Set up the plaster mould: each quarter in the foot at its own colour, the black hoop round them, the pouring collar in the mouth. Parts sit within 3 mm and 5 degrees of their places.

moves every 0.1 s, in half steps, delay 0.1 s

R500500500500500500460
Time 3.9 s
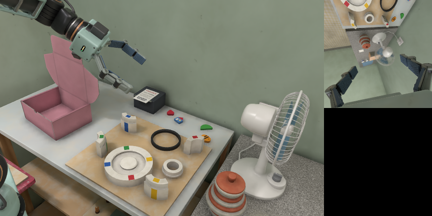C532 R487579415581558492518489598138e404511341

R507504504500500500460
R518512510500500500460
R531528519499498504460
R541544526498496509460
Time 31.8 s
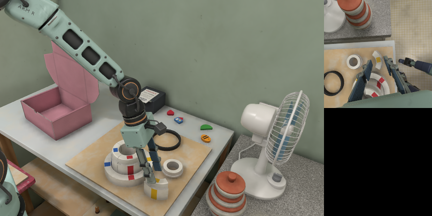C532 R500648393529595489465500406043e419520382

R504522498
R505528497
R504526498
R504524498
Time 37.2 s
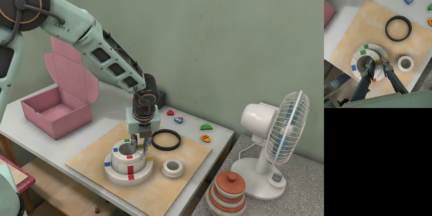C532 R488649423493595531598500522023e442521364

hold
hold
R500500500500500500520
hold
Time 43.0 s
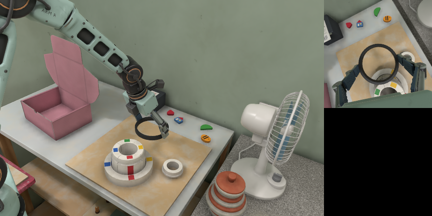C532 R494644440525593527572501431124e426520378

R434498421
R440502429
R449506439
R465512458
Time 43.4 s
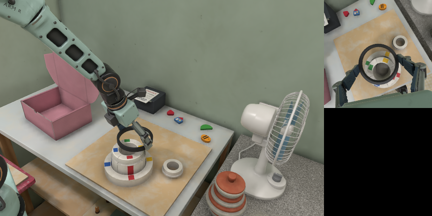C532 R481644424525593527572501431124e418514365

R480514477499502502500
R492510491
hold
hold
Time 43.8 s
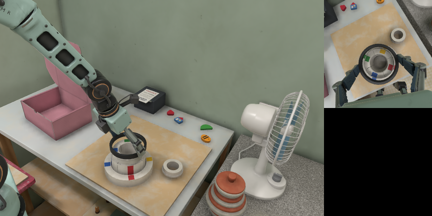C532 R478646421525593526571501430124e418514364

R500500500
hold
R500504500
R500508500
R500512500
R500512500
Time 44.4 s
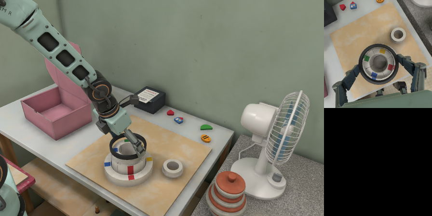C532 R478647421525593526572501430124e418514365

R500510500
R500510500
R500510500
R500510500
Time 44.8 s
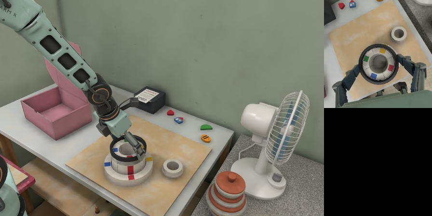C532 R478650421525593526571501430124e420515366

R500510500
R498508499
R498508499
R498508499
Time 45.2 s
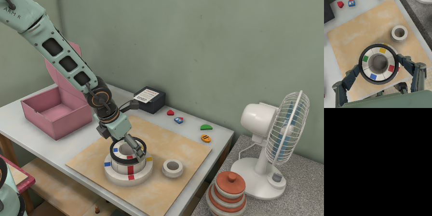C532 R478651421525593526571501430124e421515367

R500506500
R500506500
R500506500
R500506500
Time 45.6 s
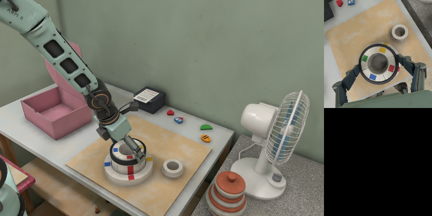C532 R478653421525593526571501430124e422516368

R500504500
R500506500
R500506500
R500506500
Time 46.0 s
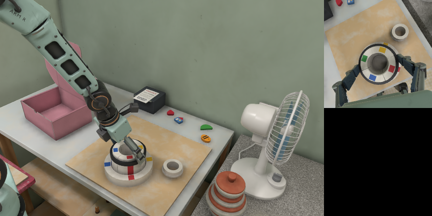C532 R478654421525593526572501430124e423516369

R499508502
R497510500
R497514500
R497516500
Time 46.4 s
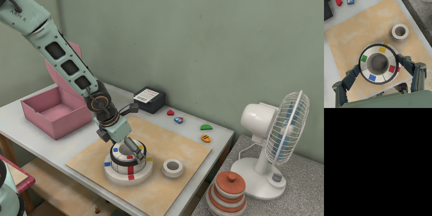C532 R478654421525593526572500430124e423516369

hold
hold
R500508500500500500500
R500502500500500500514
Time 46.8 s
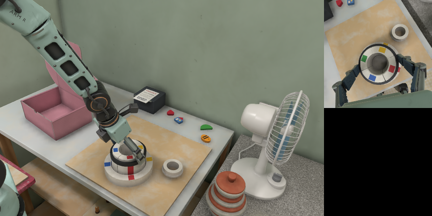C532 R478654421526593527571500430124e423516369

hold
R502500501
hold
hold
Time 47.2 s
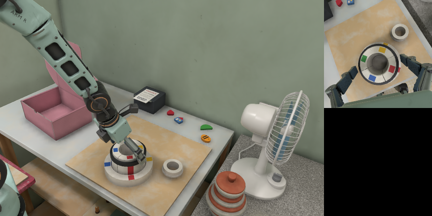C532 R478654421526593527571500430138e423516369

hold
R502482501
R506464502
R513452501
R527452494500500500460
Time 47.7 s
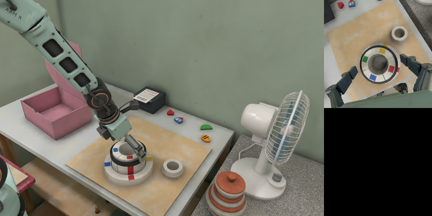C532 R479649421526593527572501430138e419514365

R555462489499502502460
R578478486499502502460
R597496484499502502463e542514531
R605510483497504500500e555522543
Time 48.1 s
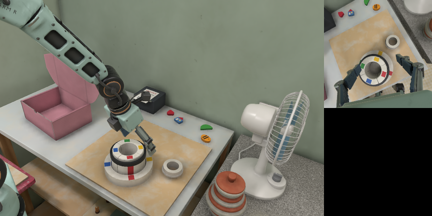C532 R492642419525593526571501430105e424515366

R600528489497504500500
R590546494
R561560500500502500500
R536566505500504500500
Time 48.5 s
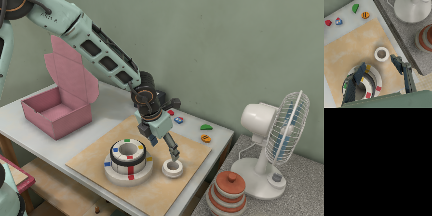C532 R512649417524594524569501428088e439523375

R516556506
R506542505
R502520504
hold
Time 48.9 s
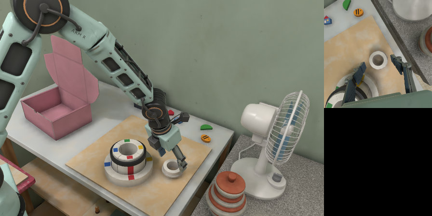C532 R516660418524594524568501427088e446527378

hold
R498500499
R500502500
R502512501
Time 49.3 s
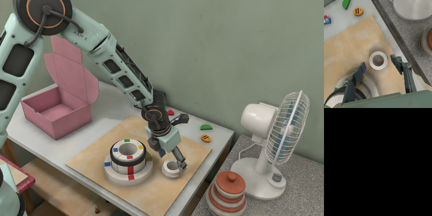C532 R516661418525594524568501427088e446527378

R502524504
R503526503
R503522503
hold
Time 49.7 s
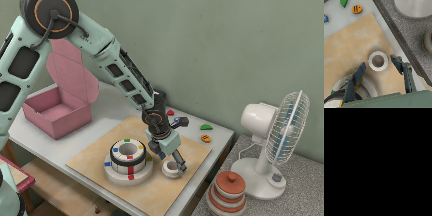C532 R516665418525594524568501427088e450530379

R500504500
hold
R500500500500500500460
R500500500500500500460
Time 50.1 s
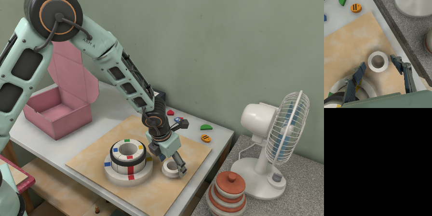C532 R516666418525594524568501427088e450530379

R500500500500500500460
R500500500500500500466
hold
hold
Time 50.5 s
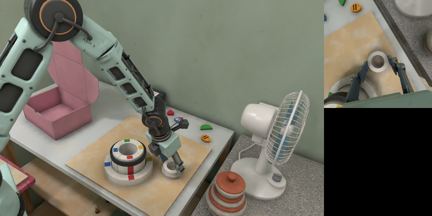C532 R516666418525594524568501427068e450530379

hold
hold
hold
hold
R500482500
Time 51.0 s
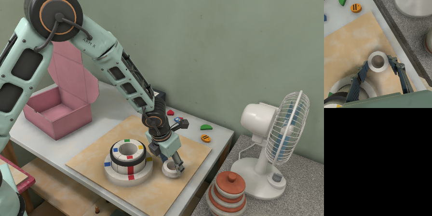C532 R516666418525594524568501427067e450530379

R497462500
R494440500500498500500
R487424499500496500500
R470414500500494500500
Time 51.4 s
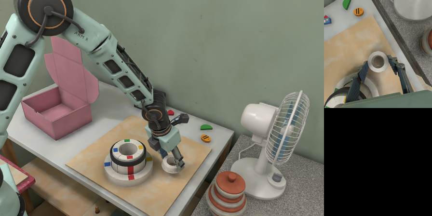C532 R516659418525594524569501427067e445527378

R452414503500492500500
R431432503500490500500
R414452501499490502500
R401474504499492502500
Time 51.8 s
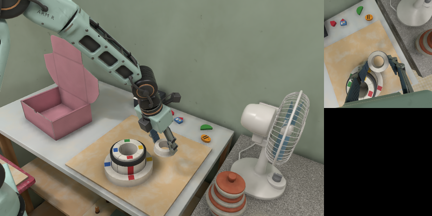C532 R506641419523594526573501432067e430518370

R397488505500492500500
R407498503500492500500
R421502502
R449510503
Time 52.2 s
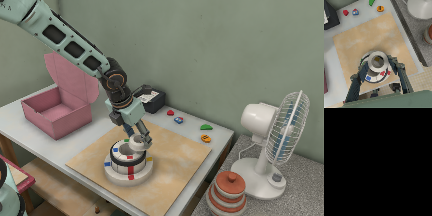C532 R485638420523594527577500436067e418513359

R470516503499498502500
R487512499
hold
hold
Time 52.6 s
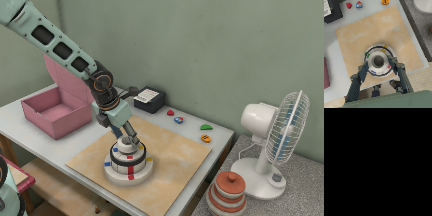C532 R477640420521594527578500437067e416513358

hold
hold
R500504500
R500508500
R500510500
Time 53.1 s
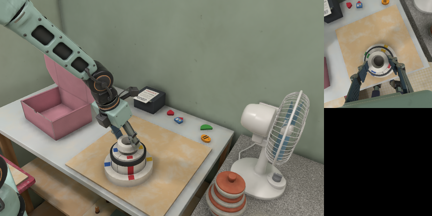C532 R477640420521594527578500437067e416513358

R500508500
R500508500
R500510500
R500510500
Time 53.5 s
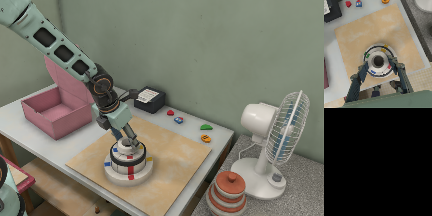C532 R477643420521594527578500437067e417513360

R500508500
hold
hold
R500500500500500500520
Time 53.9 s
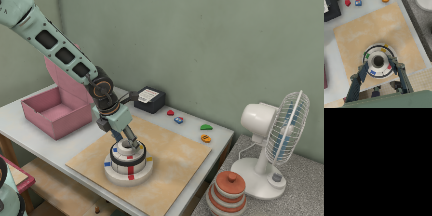C532 R477644420521594527578500437067e418513361

hold
hold
hold
R500498500
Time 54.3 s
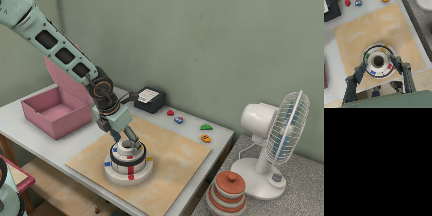C532 R477644420521594527578500437088e418513361

R498482499
R495462493
R489438488
R482422479
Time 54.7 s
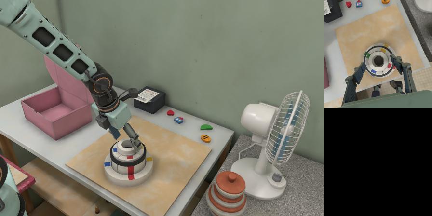C532 R476638419521594527578500437088e413512353

R469420465
R457428455e456504389
R451438449e456512389
R452448452
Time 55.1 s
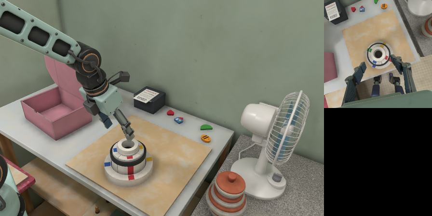C532 R470623413522594527578500437088e406512336

R462462461
R476476476
R488488489
hold
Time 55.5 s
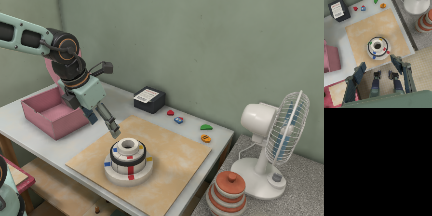C532 R462614404522594527578500437088e398515320

hold
hold
hold
hold
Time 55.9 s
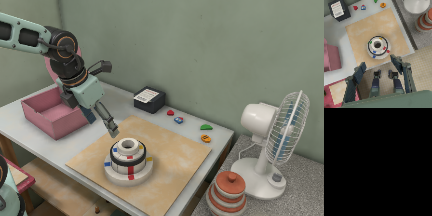C532 R461614404521594527578500437088e398515319

hold
hold
hold
hold
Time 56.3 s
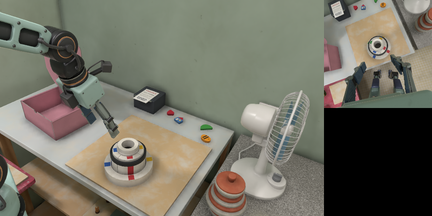C532 R461614404521594527578500437088e398515319

hold
hold
hold
hold
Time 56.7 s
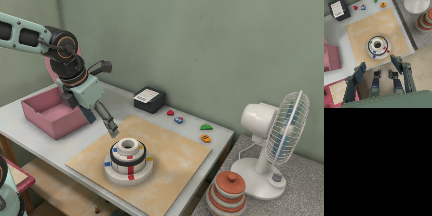C532 R461614404521594527578500437088e398515319

done
